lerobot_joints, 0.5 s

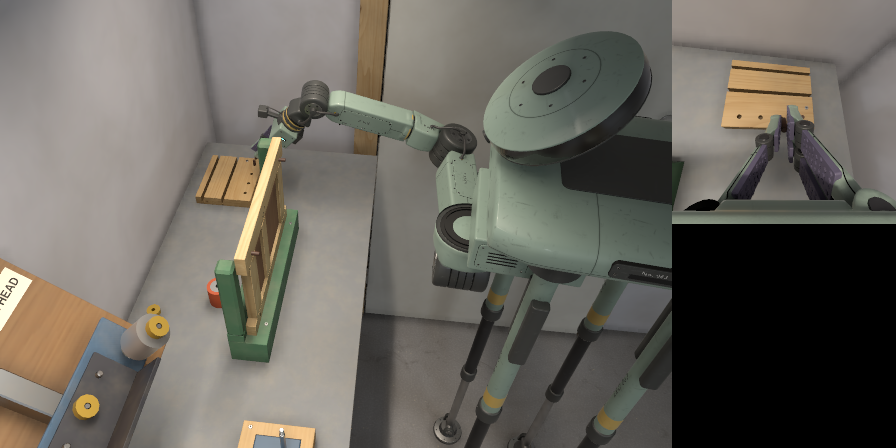R joints 88 91 -72 99 -97 70 4, 771 -331 116, 63 -5 -78, 11 -98 14, 6. Torso joints 618. Base. Camera 321 811 1059, 15 -69 -71, -98 -22 1
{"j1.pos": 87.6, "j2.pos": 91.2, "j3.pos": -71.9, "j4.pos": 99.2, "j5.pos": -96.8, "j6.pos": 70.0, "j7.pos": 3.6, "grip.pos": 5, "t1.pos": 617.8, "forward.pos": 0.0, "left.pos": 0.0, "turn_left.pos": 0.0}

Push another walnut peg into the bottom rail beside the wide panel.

{"j1.pos": 95.0, "j2.pos": 85.0, "j3.pos": -70.9, "j4.pos": 109.4, "j5.pos": -102.4, "j6.pos": 61.0, "j7.pos": 0.8, "grip.pos": 0, "t1.pos": 617.6, "forward.pos": 0.0, "left.pos": 0.0, "turn_left.pos": 0.0}
